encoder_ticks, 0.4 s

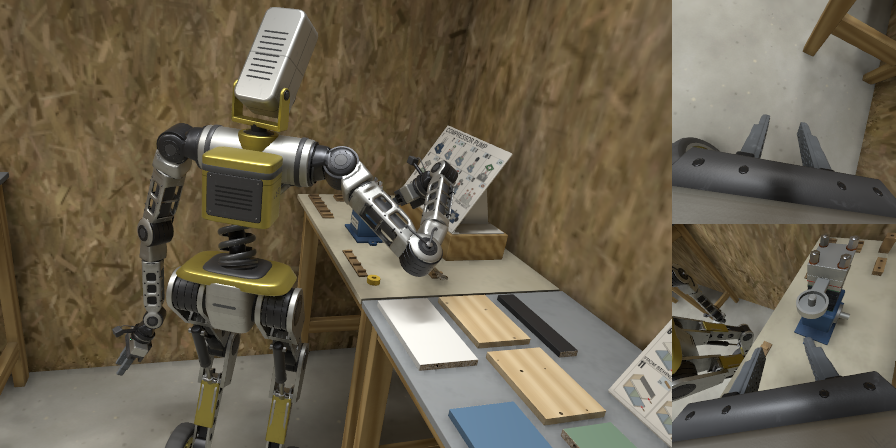R joints -40 47 66 127 115 -95 128, 254 -351 968, 35 65 -67, 88 -47 0, 54. L joints 9 21 -121 28 44 -32 21, 19 411 368, -23 46 -86, 83 56 8, 40. Torso joints 363. Base. Camera -1180 -389 1448, 92 12 -36, 17 -98 11
1588,2581,2800,3496,3352,972,3503,54,2147,2289,675,2367,2554,1683,2283,40,363,0,0,2048

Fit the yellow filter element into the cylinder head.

1468,2306,2884,3568,3258,873,3318,54,2148,2290,675,2368,2554,1683,2283,40,363,0,0,2048
